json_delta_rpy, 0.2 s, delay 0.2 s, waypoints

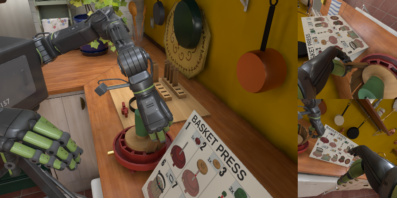R 478 -280 1223, 31 11 -94, 89 32 33, 96, tips 15 -12 123, 21 106 124, 4 106 125, -13 107 122, -28 104 102. L 590 8 1083, 10 42 -90, -58 76 29, 7, tips 15 -35 124, 24 -56 126, 6 -56 125, -10 -43 56, -22 -42 51. Base. Camera 730 -478 1502, -28 81 -51, 95 32 -1

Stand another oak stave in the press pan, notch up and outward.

{"right": {"position": {"x": 0.0, "y": 0.3, "z": 0.1}, "rotation": {"roll": -0.2, "pitch": 0.2, "yaw": 0.1}}, "left": {"position": {"x": -6.4, "y": -7.6, "z": -0.8}, "rotation": {"roll": 2.3, "pitch": -3.4, "yaw": -1.5}, "grip": 0.00, "thumb": {"thumb_x": 2.9, "thumb_y": -20.2, "thumb_z": -7.1}, "index": {"index_x": -2.4, "index_y": 11.3, "index_z": -4.3}, "middle": {"middle_x": 0.3, "middle_y": 9.5, "middle_z": -4.2}, "ring": {"ring_x": -0.3, "ring_y": 0.6, "ring_z": 0.2}, "little": {"little_x": 0.5, "little_y": 0.4, "little_z": 0.0}}, "base": {"forward": 0.0, "left": 0.0, "turn_left": -0.1}}
